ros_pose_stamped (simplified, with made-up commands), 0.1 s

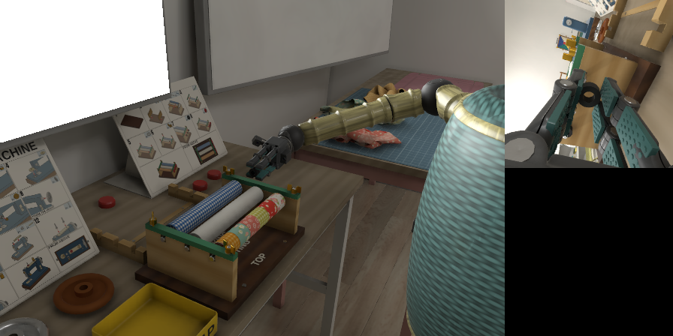R 687 -136 851, -12 99 -10, 3 -10 -99, 22. Base. Camera 19 851 1394, 52 -75 -41, -81 -58 4
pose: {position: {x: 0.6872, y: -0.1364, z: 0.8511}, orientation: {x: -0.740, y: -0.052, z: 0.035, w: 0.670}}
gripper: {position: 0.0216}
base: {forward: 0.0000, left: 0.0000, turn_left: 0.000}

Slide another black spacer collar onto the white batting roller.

pose: {position: {x: 0.6656, y: -0.1161, z: 0.8545}, orientation: {x: -0.709, y: -0.042, z: 0.037, w: 0.703}}
gripper: {position: 0.0168}
